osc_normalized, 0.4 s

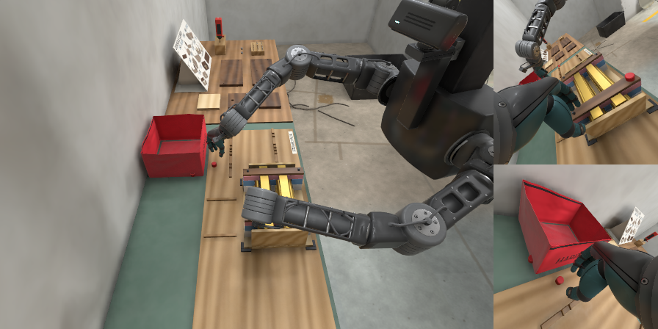R 684 -297 884, 0 1 -100, 40 -92 -1, 32, tips 15 23 124, 24 70 125, 6 70 125, -10 40 66. L 635 115 968, 0 0 -100, 24 97 -1, 36, tips 15 -21 124, 24 -72 125, 6 -73 126, -10 -41 66. Base. Camera 811 600 1698, -19 -68 -70, -96 28 -1

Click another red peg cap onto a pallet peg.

[0.059, -0.107, -0.221, -0.012, 0.005, -0.203, 0.33, 0.000, 0.000, 0.000, 0.000, 0.000, 0.000, 0.000, 0.000, 0.000, 0.000, 0.000, 0.000, 0.000, 0.000, 0.000, 0.000, 0.000, 0.000, 0.25, 0.000, 0.000, 0.000, 0.000, 0.000, 0.000, 0.000, 0.000, 0.000, 0.000, 0.000, 0.000, 0.000, 0.000, 0.000]
